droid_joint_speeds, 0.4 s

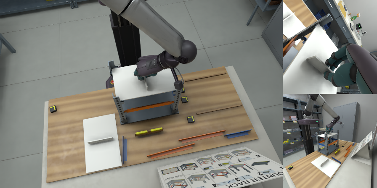R joints 14 72 48 90 109 -97 -32, 460 25 267, -34 -9 -94, -2 -99 10, 0, tips 14 39 124, 24 54 125, 6 55 125, -10 43 56, -22 42 51. Torso joints 973. Base. Camera 929 -40 992, -47 4 -88, 19 98 -5

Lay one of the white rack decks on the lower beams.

[-0.03, 0.12, -0.06, -0.05, -0.06, 0.07, 0.03, 1.00, 0.000, 0.000, 0.000, 0.000, 0.000, 0.000, 0.000, 0.000, 0.000, 0.000, 0.000, 0.000, 0.000, 0.000, 0.000, 0.000, 0.000, 0.000, 0.000]
